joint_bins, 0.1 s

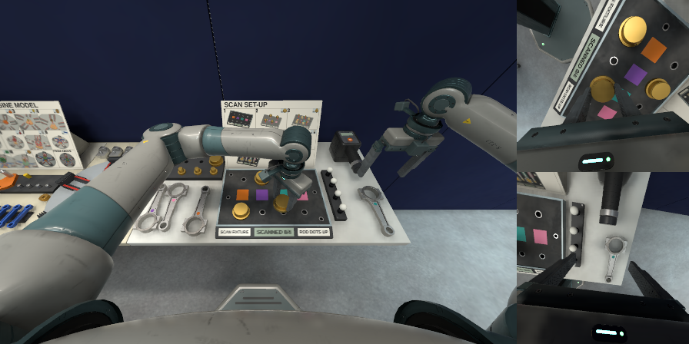R joints 63 67 -52 116 -94 106 -135, 505 -418 154, 0 0 -100, 0 -100 0, 128. L joints 76 5 -85 110 77 -98 54, 443 -88 72, 0 1 -100, 77 64 0, 54. Torso joints 702. Base. Head 0 50. Camera 132 -4 602, 64 0 -77, 0 -100 0

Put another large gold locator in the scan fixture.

128 128 128 128 128 128 128 255 127 128 127 128 127 129 128 88 128 128 128 128 128 128
